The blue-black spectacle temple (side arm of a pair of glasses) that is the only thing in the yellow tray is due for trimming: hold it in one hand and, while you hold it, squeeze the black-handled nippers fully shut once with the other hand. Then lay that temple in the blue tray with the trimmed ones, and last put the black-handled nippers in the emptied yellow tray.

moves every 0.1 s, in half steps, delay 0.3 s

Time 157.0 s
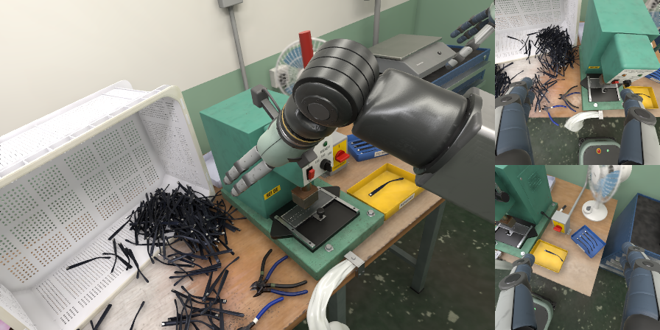C535 R614570439449573545555487583126t500425646i512574647m488574647e651536390 L491571352469573561586494551126t500575645i512426647m488426647e529537303

R500498500 L500498500
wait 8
R500500500t500501500i500499500m500499500 L500500500
R496508499501498499500t500512500i500488500m500488500 L499504501499502504500
R490518496506494497500 L497508503497504509500
R479538491511488491500t500510499i500490499m500490499 L496518504493506516500
R469556486517482488500t500507499i500490499m500490499 L493526507489510523500
R459574482521476484500t500506500i500489500m500489500 L490536507485512533500
R452584481524472484500t500506500i500488500m500488500 L487540510484514537500
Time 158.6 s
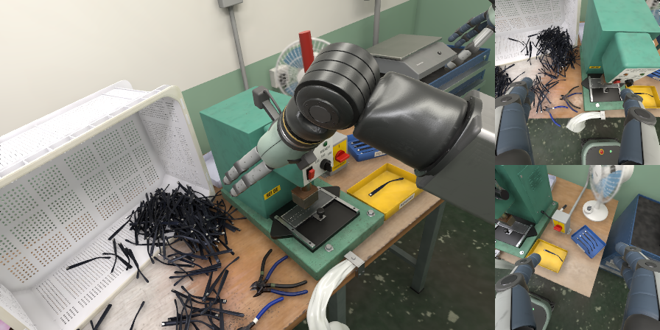C535 R612572439449573546553485584109t500436646i512562647m488562647e651538390 L490572352467573560586497550126t500575645i512426647m488426647e530538304

R447592480524470481500t500506500i500488499m500488499 L487544510481514540500
R446596478522470480500t500507500i500495500m500495500 L487546510480516539500
R447598480519470477500t500508500i500495499m500495499 L487548510478516537500
R447596480518470476500t500509499 L486550512478518537500
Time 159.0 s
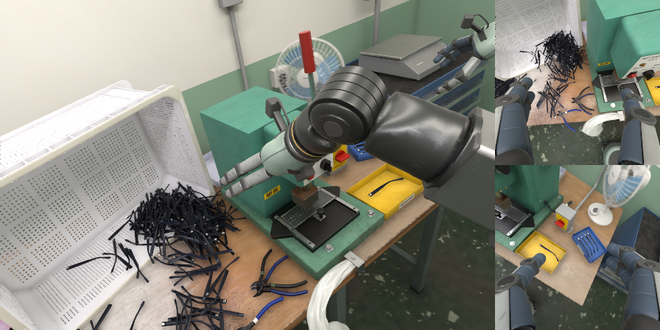C535 R605585436449571548538469587089t500443646i512550647m488550647e646548386 L488579353458571557589518543126t500575645i512426647m488426647e533544306

R447594483514470474500t500500501i500495499m500495499 L486556512475520534500
R449592484509470473500t500509500i500489499m500489499 L486558512474522533500
R450590485504470470500t500503500i500500499m500500499 L485560510474524530500
R452588487499470469500t500502499i500502500m500502500 L485562510472524529500
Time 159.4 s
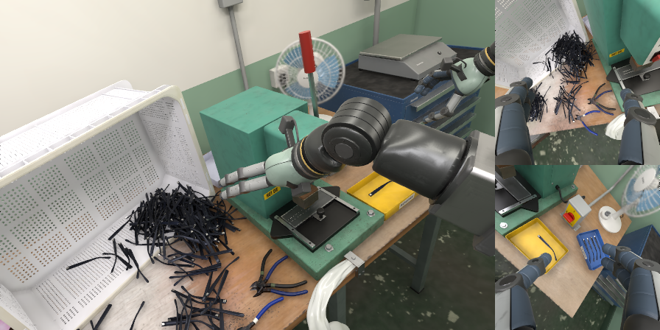C535 R595603432450573547516454588074t500453645i512544646m488544646e638562382 L485588355448567552585544529126t500575645i512426647m488426647e537552309

R453582488495470468500t500500498i500505500m500505500 L486564512472526526500
R456578488492472468500 L485564513472528523500
R457572490491474466500 L486564512472530520500
R462568491488476466500 L486566512471532519500
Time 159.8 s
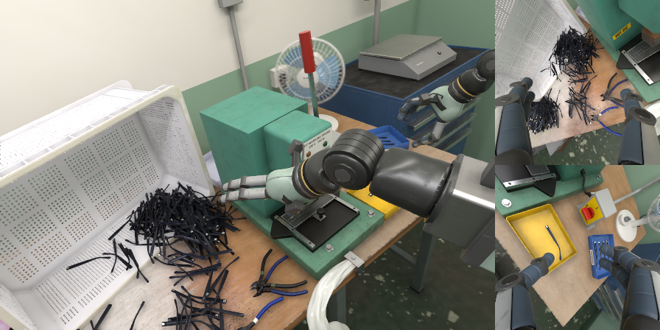C535 R587620430456580540491451587068t500456645i512541645m488541645e628571383 L483599357442565549578562508126t500575645i512426647m488426647e537562312

R462566491487476465500 L487566510471532516500
R463564492485478466500 L487566510471532513500
R466558492487478468500 L489562512469532512500
R470550494487482473500 L490560513466530509500
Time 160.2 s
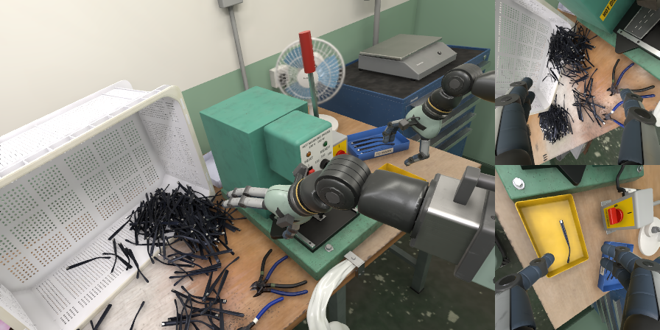C535 R580633427468590529468461586069t500456644i512542645m488542645e616577389 L480611359443567548568571483126t500575645i512426647m488426647e535571314

R479538496490486479500 L493558513465530508500
R486526497493490487500 L495554511465530505500
R493512499 L496550510469528503500
L496542510472524503500
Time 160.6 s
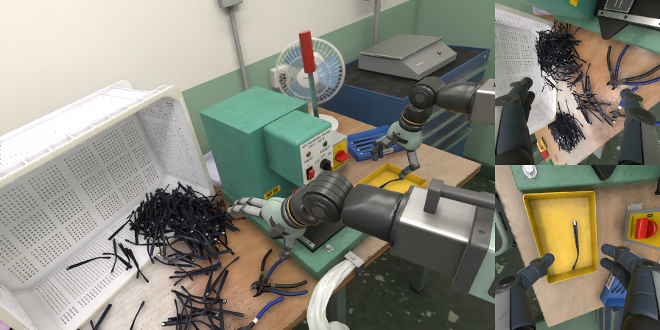C535 R574643426483597519451475584069t500456644i512542645m488542645e602583395 L478622361447572545558569456126t500575645i512426647m488426647e531578317

L497530506479518502500
L499520504486512500500
L500510503492506500500
hold
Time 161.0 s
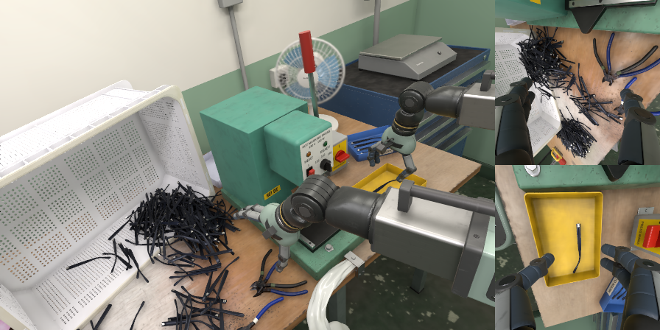C535 R573646425486598516447479582069t500456644i512542645m488542645e598585397 L477631363453579539547560435126t500575645i512426647m488426647e526582323

hold
hold
hold
hold
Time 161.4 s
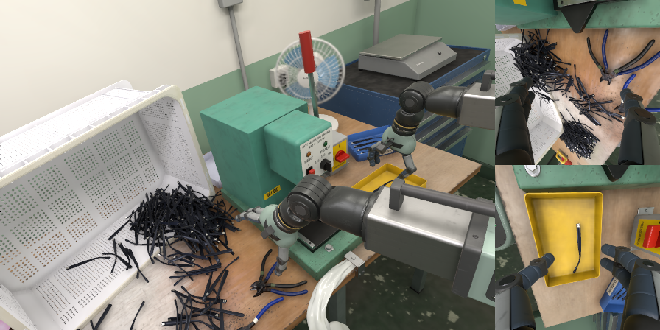C535 R573646425486598516447479582069t500456644i512542645m488542645e598585397 L477634363454581536544557430126t500575645i512426647m488426647e525583325

L500496500
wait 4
Lt500505498i500495498m500495498
Lt500514492i500486493m500486493
Lt500522484i500477486m500477486
Lt500521482i500477484m500477484
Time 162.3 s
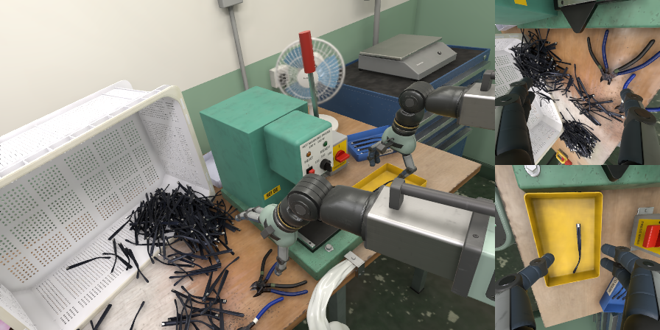C535 R573646425486598516447479582069t500456644i512542645m488542645e598585397 L477633363454581536544557430126t500575645i512426646m488426646e525583325

Lt500515487i500484488m500484488
hold
hold
hold
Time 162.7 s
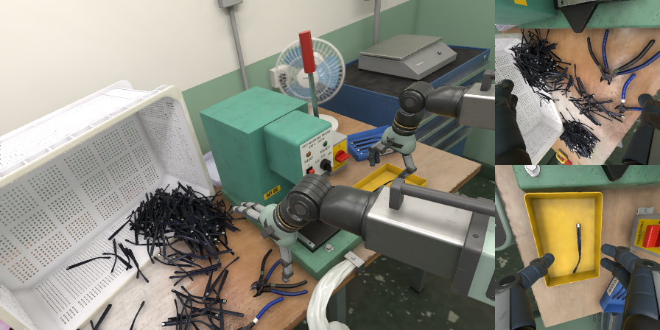C535 R573646425486598516447479582069t500456644i512542645m488542645e598585397 L477633363454581536544557430126t500597630i512403633m488403633e525583325

R500504500497500497500
R497514500493500493500
R496530501487500488500
R493544502481500485500
R494556500480500483500
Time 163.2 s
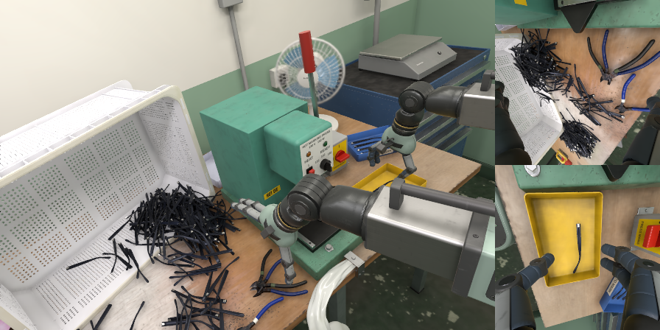C535 R573646425486598515447480582069t500456644i512542645m488542645e598585397 L477633363454581536544557430126t500602626i512398629m488398629e525583325

R494558500481500485500
R497554500488500489500
R497548500493500493500
R500540500
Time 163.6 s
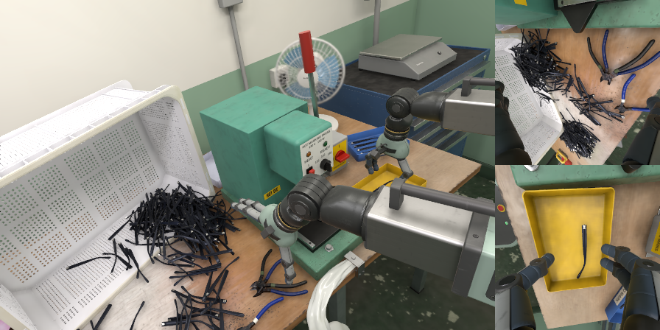C535 R572653425495600506446492584069t500456644i512542645m488542645e592590403 L477633363454581536544557430126t500602626i512398629m488398629e525583325

R500532500
R500522500
R500514500t500502497i500498497m500498497
R500512500t500504500i500497500m500497500
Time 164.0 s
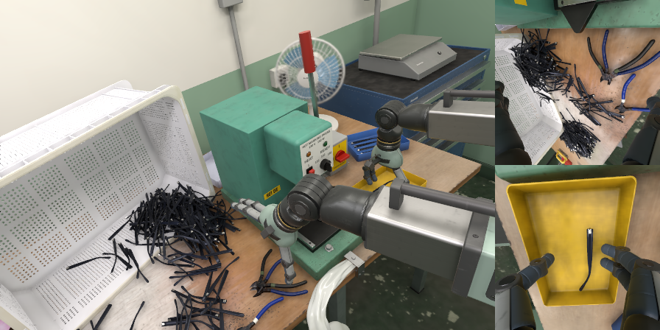C535 R571663425500600500446500584069t500456644i512542645m488542645e588598407 L477633363454581536544557430126t500602626i512398629m488398629e525583325

R501510499t500502497i500496494m500496494
R501508499t500504497i500499500m500499500
R500508500t500508498i500495499m500495499
R500508500t500516496i500489499m500489499
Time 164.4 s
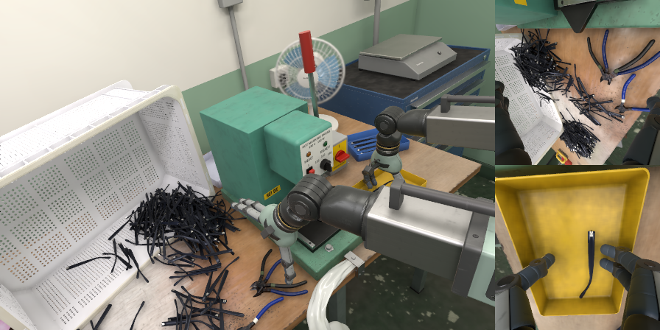C535 R571666425500600500446500584065t500458642i512541643m488541643e588601407 L477633363454581536544557430126t500602626i512398629m488398629e525583325

R500512500t500517496i500487498m500487498
R501514499t500519493i500484496m500484496 L500498500
R501514499t500514494i500487496m500487496
Rt500503498i500495498m500495498
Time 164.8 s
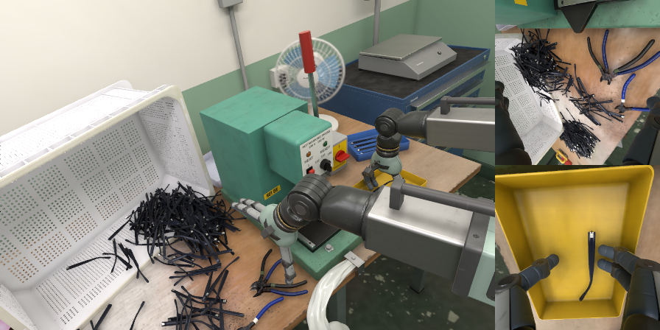C535 R571667425500600501446499584051t500467640i512536641m488536641e588602407 L477633363454581537544557430126t500602626i512398629m488398629e525583325

Rt500501498i500496497m500496497
R501506499t500482501i500510493m500510493
Rt500486496i500513493m500513493
Rt500488497i500512494m500512494
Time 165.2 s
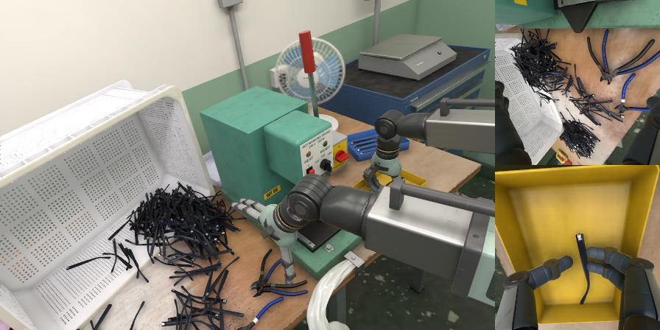C535 R571669425500600501446499584018t500485633i512520636m488520636e588603407 L477633363454581536544557430126t500602626i512398629m488398629e525583325

Rt500493497i500504499m500504499
Rt500498499i500499501m500499501
hold
hold
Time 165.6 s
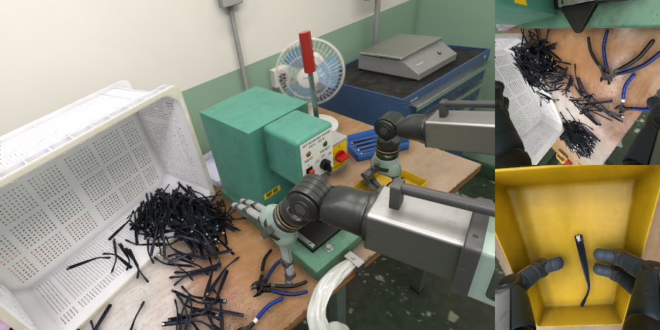C535 R571670425500600500446500584042t500471630i512530629m488530629e588604407 L477633363454581536544557430126t500602626i512398629m488398629e525583325

hold
Rt500502500
R503500500t500506498i500497499m500497499
Rt500503500i500499500m500499500
Rt500505499i500496499m500496499
R500498500t500498501i500501501m500501501
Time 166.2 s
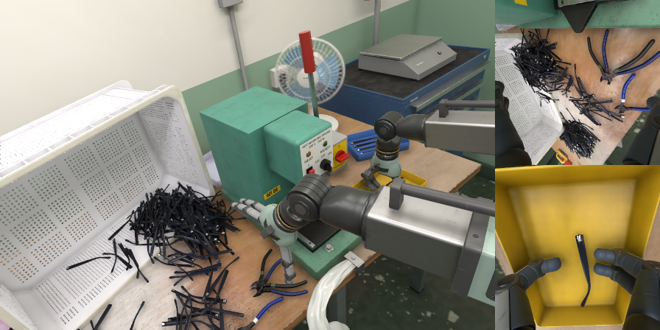C535 R571670425500600500446500584043t500470629i512529630m488529630e588604407 L477633363454581536544557430126t500602626i512398629m488398629e525583325

Rt500501500i500498500m500498500
Rt500501501i500497501m500497501
R500500500t500503499i500496499m500496499
Rt500501500i500498500m500498500
Rt500504499i500497499m500497499
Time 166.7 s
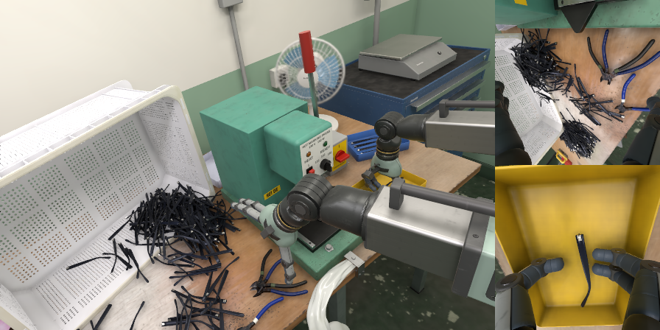C535 R571670425500600500446500584036t500473629i512527630m488527630e588604407 L477633363454581536544557430126t500602626i512398629m488398629e525583325

Rt500502501i500497501m500497501
R500500500t500502499i500497499m500497499
R500502500t500506497i500494498m500494498
Rt500503501i500496501m500496501
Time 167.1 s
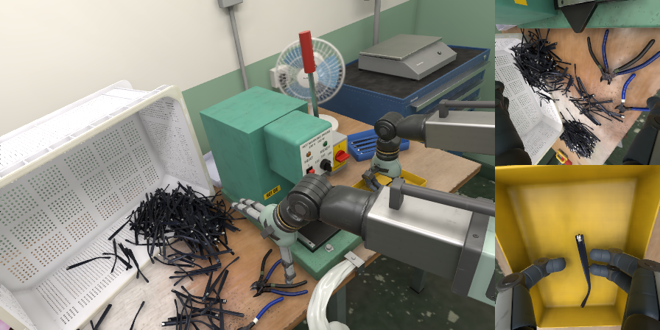C535 R571670425500600500446500584029t500477629i512523630m488523630e588604407 L477633363454581536544557430126t500602626i512398629m488398629e525583325

R501502499t500500501i500500501m500500501
Rt500505499i500495499m500495499
Rt500499500i500499500m500499500
Rt500502499i500497499m500497499
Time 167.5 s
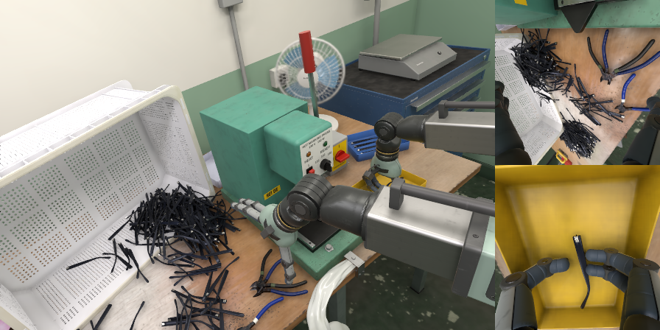C535 R571671425500600500446500584020t500481628i512518630m488518630e588605407 L477633363454581536544557430126t500602626i512398629m488398629e525583325

Rt500498502i500502502m500502502
hold
Rt500504502i500497502m500497502
Ri500496501m500496501
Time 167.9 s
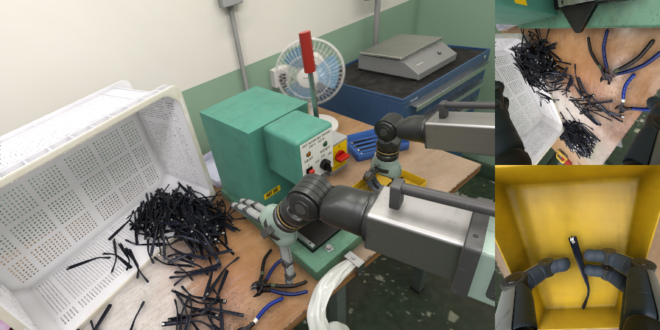C535 R571671425500600500446500584017t500482628i512516629m488516629e588605407 L477633363454581536544557430126t500602626i512398629m488398629e525583325

Rt500505500i500495500m500495500
Rt500504500i500495500m500495500
Rt500503500i500495500m500495500
Rt500503500i500495500m500495500
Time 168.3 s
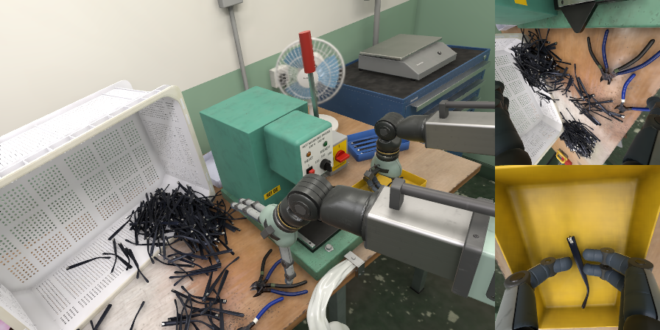C535 R571670425500600500446500584012t500485630i512514631m488514631e588604407 L477633363454581536544557430126t500602626i512398629m488398629e525583325

Rt500503500i500495500m500495500
Rt500499500i500495500m500495500
Rt500501499i500500499m500499499
Rt500503497i500499498m500499498
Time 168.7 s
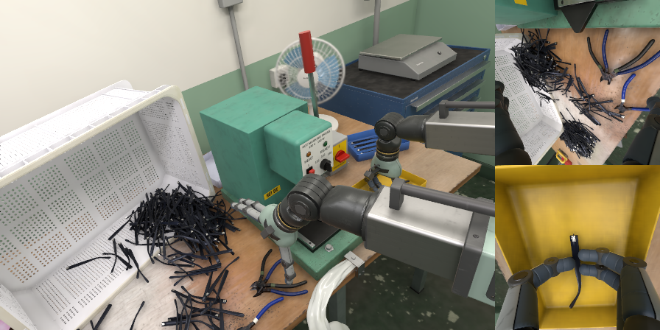C535 R571670425500600500446500584003t500488629i512509630m488509630e588604407 L477633363454581536544557430126t500602626i512398629m488398629e525583325

Rt500505497i500498498m500498498
R500500500
Rt500505498
Ri500497499
Rm500497499
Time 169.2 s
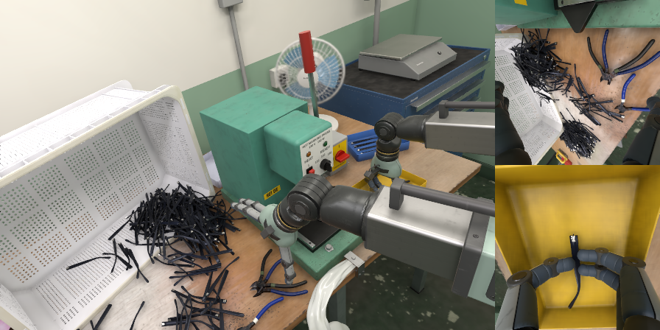C535 R571670425500600500446500584003t500488629i512508630m488508630e588605407 L477633363454581536544557430126t500602626i512398629m488398629e525583325

hold
hold
R501498501 L501502501499500499500t500488510i500513508m500513508
R501496501 L503504503497500494500
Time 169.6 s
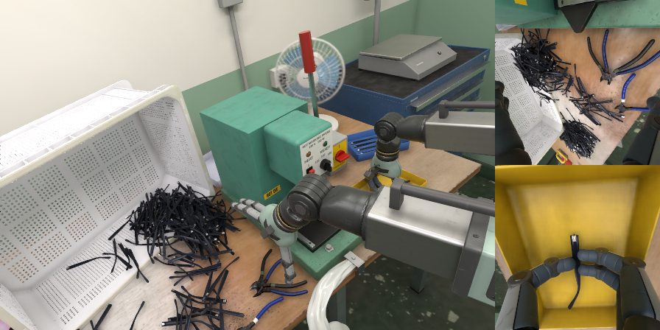C535 R571670425500600500446500584002t500489629i512508630m488508630e588604407 L477633363454581536544557430126t500602626i512398629m488398629e525583325

R500490500 L504512504493500490500t500488510i500512508m500512508
R500484500 L506516506490500487500t500488509i500510507m500510507
R500476500 L509524505487500485500t500495504i500506504m500506504
R500470500501500501500 L510528507485500480500t500494504i500507504m500507504
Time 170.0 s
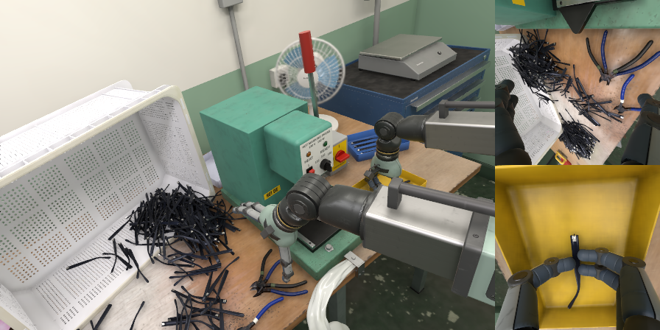C535 R571670425500600500446500584002t500489629i512508630m488508630e588604407 L477634363455582536545555430126t500593634i512409636m488409636e524583325

R501458499504500504500 L509530508484500479500t500496502i500504502m500504502
R503450500507500507500 L509530508483502478500t500490504i500507503m500507503
R506444503511500508500 L509530508483502478500t500497501i500502501m500502501
R510442510514500511500 L510528510484500479500t500493503i500506502m500506502
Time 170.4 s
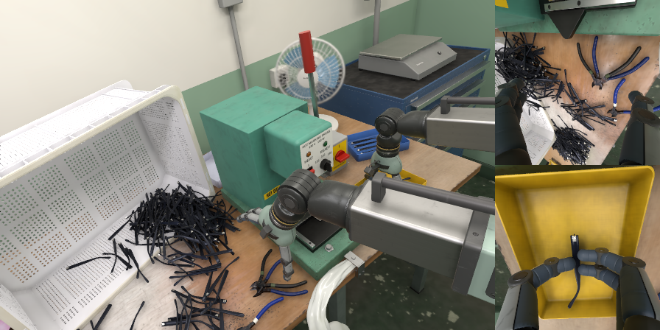C535 R571666425500600501446499584002t500489629i512508630m488508630e588602407 L479639364464589529550544426126t500584640i512417641m488417641e521583330

R519448518523500514500 L510526510484500482500t500488505i500510504m500510504
R529456528529500516500 L509522508486500483500t500486505i500511504m500511504
R537466536534500519500 L506518506490500487500t500507497i500496499m500496499
R543472544539500520500 L503512503493500490500t500513495i500491497m500491497
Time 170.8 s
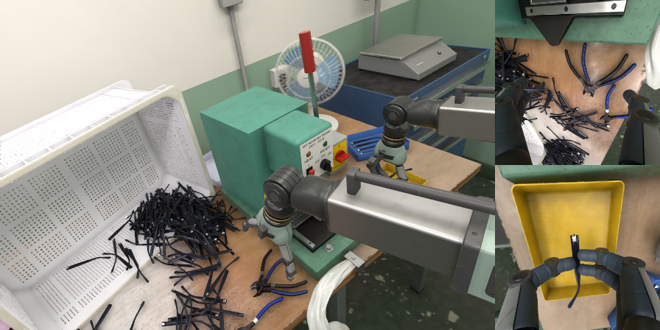C535 R572657426494600508446490584002t500489629i512508630m488508630e591594403 L480645365476595520555530422126t500577644i512422643m488422643e515585337

R546476547540500522500 Li500491497m500491497
R549476550543500522500
R553472557543500522500
R561466564541502523500
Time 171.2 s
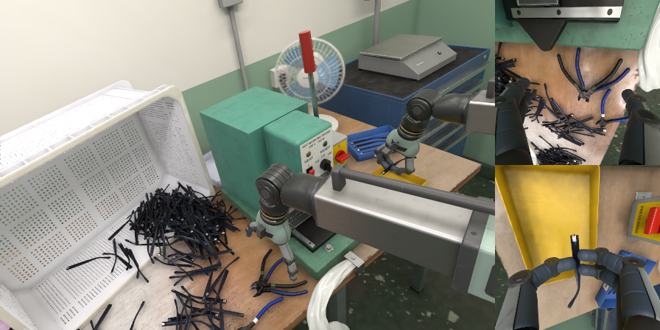C535 R578651434482594528449467579002t500489629i512508630m488508630e603590398 L482648366484598514557521420126t500579643i512422644m488422644e511586341

R566460572540502522500
R572458578539502518500
R569458578534502511500
R562460571530504506500
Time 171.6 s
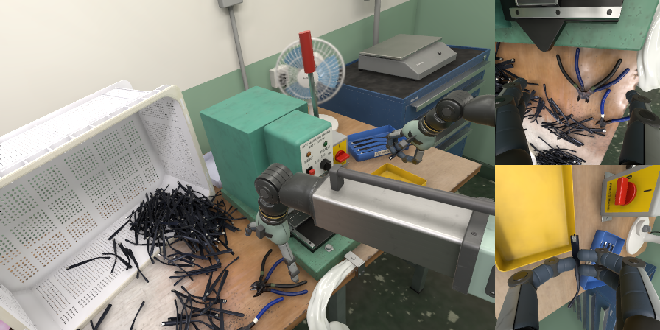C535 R587645445470581550456441568002t500489629i512508630m488508630e618592393 L482648366484598513557520420126t500582642i512420643m488420643e510586342

R545468554521504501500
R530478538513504498500
R517488519507502498500
hold
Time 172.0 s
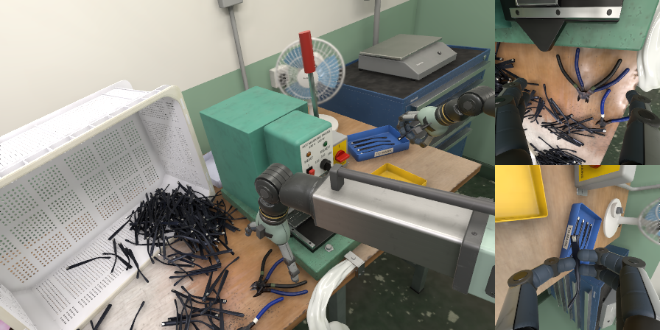C535 R599638459466567566461426555002t500489629i512508630m488508630e630593396 L482648366484598513557520420126t500582642i512420643m488420643e510586342

R501496501
R500498500
hold
L501500501
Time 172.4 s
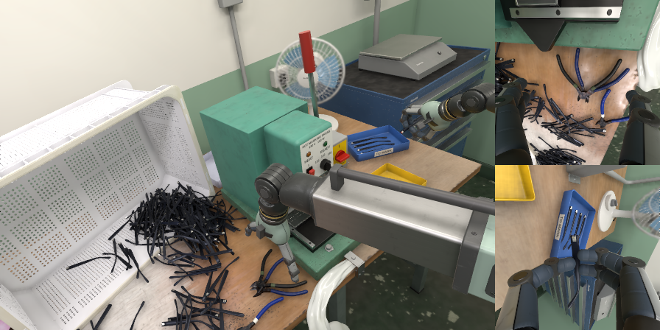C535 R602636462467564569461424552002t500489629i512508630m488508630e633593398 L482648366484598513557520420126t500582642i512420643m488420643e510586342

L504504501499500499500
L507512504496498499500
L511524508489496497500
L517538514484494496500
L520548517481492493500
L522552518480492495500
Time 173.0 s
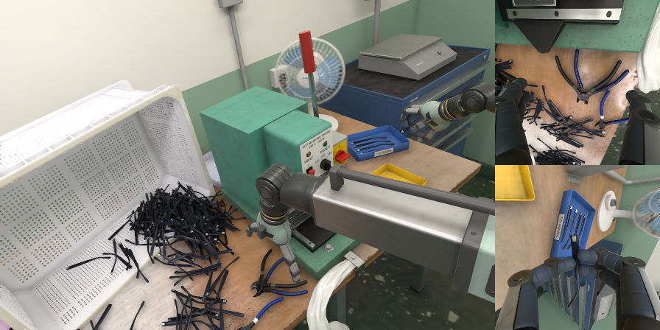C535 R602636462467564569461424552002t500489629i512508630m488508630e633593398 L482650367485598512557518420126t500582642i512420643m488420643e510587343

L517548514483492495500
L513542512489494497500
L509534505493496499500
L504528501
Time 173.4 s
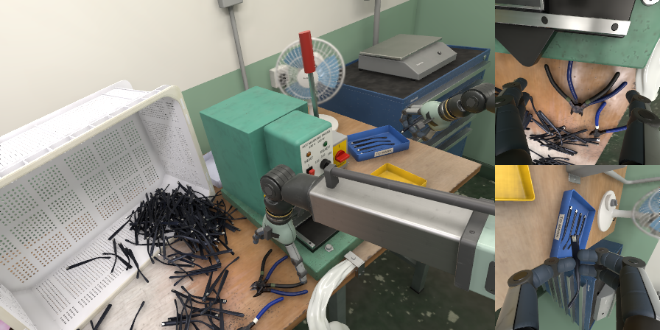C535 R602636462467564569461424552002t500489629i512508630m488508630e633593398 L486658369488599500561507421126t500582642i512420643m488420643e511593351

L500522500
L500518500
L500512500
L500508500
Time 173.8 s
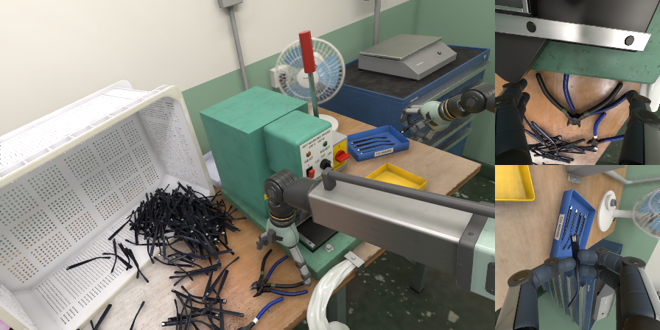C535 R602636462467564569461424552002t500489629i512508630m488508630e633593398 L487664370489599495563503423126t500582642i512420643m488420643e511599356

hold
hold
hold
Lt500493504i500505503m500505503
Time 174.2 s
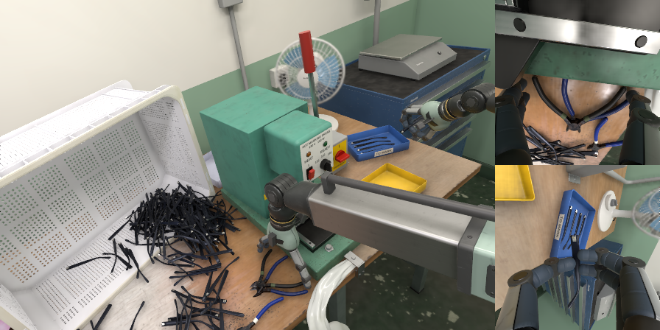C535 R602636462467564569461424552002t500489629i512508630m488508630e633593398 L487667370489599495563503423126t500582642i512420643m488420643e511602356

hold
L501498499i500505503m500505503
Lt500502499i500506502m500506502
Li500501500m500506501
hold
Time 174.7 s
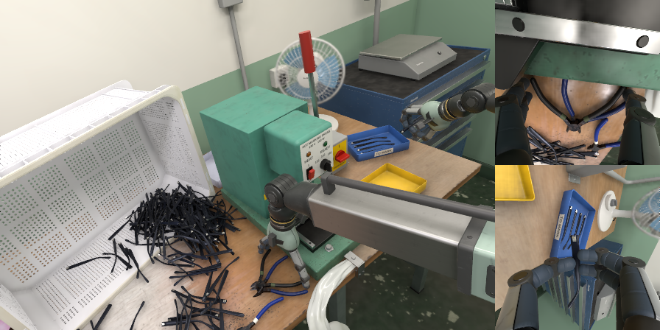C535 R602636462467564569461424552002t500489629i512508630m488508630e633593398 L487667370489599495563503423126t500577644i512423645m488423645e511602356

Lm500505500
Li500499500m500505500
Lm500505500
Lt500490504i500504501m500504501
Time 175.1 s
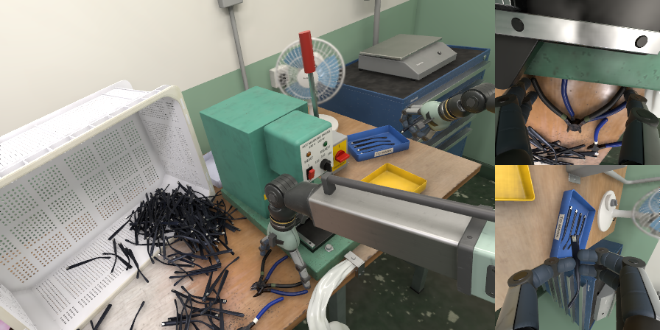C535 R602636462467564569461424552002t500489629i512508630m488508630e633593398 L487667370489599495563503423126t500580643i512424645m488430647e511602356

Li500505502
Lt500489504i500505502m500504501
L500500500i500504502m500507501
Li500504502m500507502
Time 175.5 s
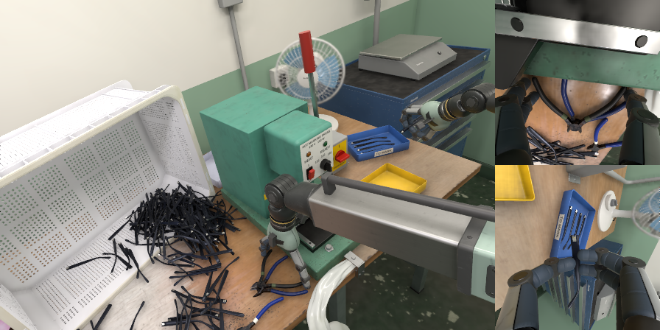C535 R602636462467564569461424552002t500489629i512508630m488508630e633593398 L487667370489599495563503423126t500577644i512425646m488433646e511602356

L499502499
L499502499500498500500i500503501m500506501
L497502500500496500500
hold
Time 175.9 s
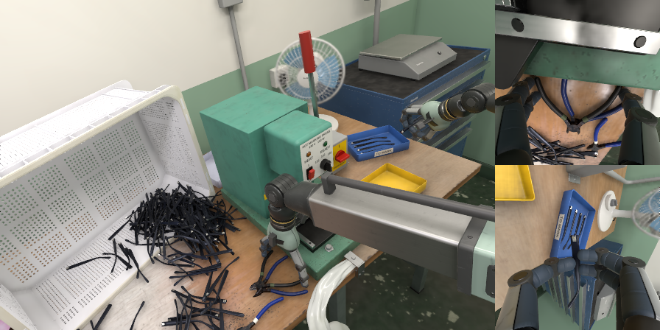C535 R602636462467564569461424552002t500489629i512508630m488508630e633593398 L487667370489599495563503423123t500572646i512429648m488435647e511602356

Rt500505496i500497499 L497502500500494500500t500496501m500504501
L497502500t500495501
L496502501500494500500
L497502503501494499500i500501500m500504501
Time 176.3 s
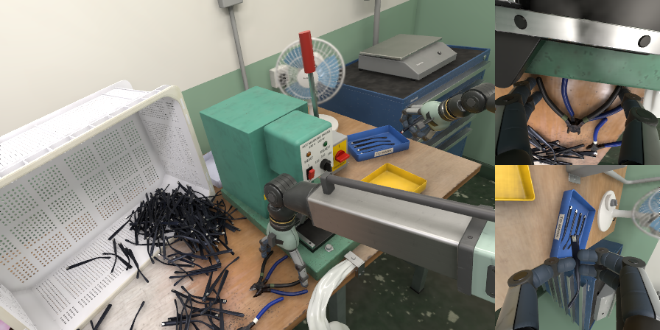C535 R602636462467564569461424552002t500489629i512508630m488508630e633593398 L487667370489599495565503424121t500572646i512430648m488438647e511602356

L497502503503494500500i500502500m500505501
L497502503501494501500
L497502503501494501500t500494501i500502500
L497502503500494500500m500505500
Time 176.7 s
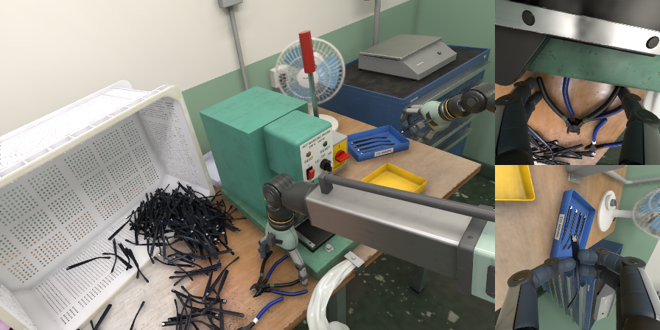C535 R602636462467564569461424552002t500489629i512508630m488508630e633593398 L486667371490599495567503426120t500571646i512431648m488438648e510602356

L497502503500494500500i500502500
L497502503500494500500t500493501i500502500m500505500
L499500504501494501500t500493501i500502500m500505501
L499500504501494501500t500493501i500502500m500505501
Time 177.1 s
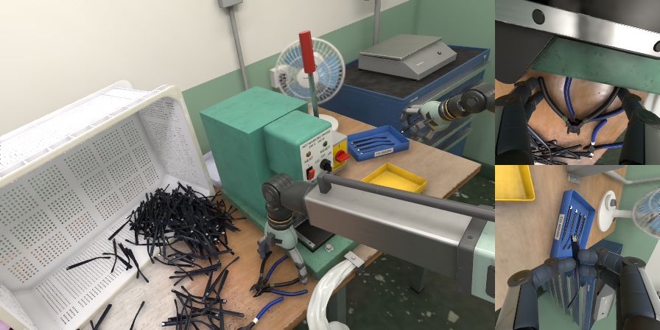C535 R602636462467564569461424552002t500489629i512508630m488508630e633593398 L486667371490599494570503428117t500570645i512434648m488440647e510602357

L497500503501494501500t500493501i500502500m500506501
L497500503501494501500i500502500
L497500503501494501500t500493501m500506500
L497500503501494501500i500502500m500506500
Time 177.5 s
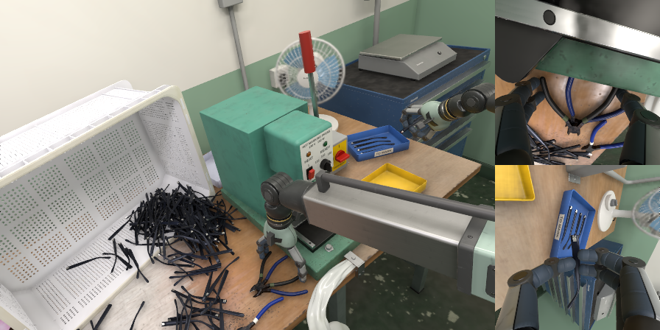C535 R602636462467564569461424552002t500489629i512508630m488508630e633593398 L486667372490599494572503431112t500568645i512436648m488442647e509602358

L499500504500494500500t500493501m500506500
L499500504500494500500t500493501i500502500m500506500
L499500504501494501500t500493501i500502500
L499498504501494501500t500493501i500503500m500506501
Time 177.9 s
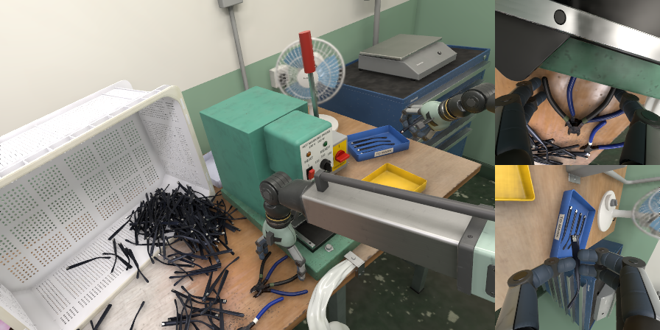C535 R602636462467564569461424552002t500489629i512508630m488508630e633593398 L485667372490599494574503433107t500565645i512438648m488444647e509602358

L499498504501494501500
L499500504t500493501m500506501
L497500503500494500500i500502500m500506500
L497500503500494500500
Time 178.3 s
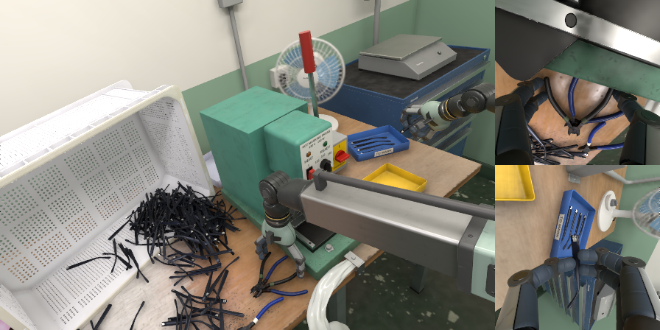C535 R602636462467564569461424552002t500489629i512508630m488508630e633593398 L485667373491599493577503436101t500562646i512441648m488447647e508602359

L497500503500494500500t500494501m500506500
L499498504501494501500t500493501i500502500
L499498504501494501500t500493500m500505500
L499500504i500502499m500506500
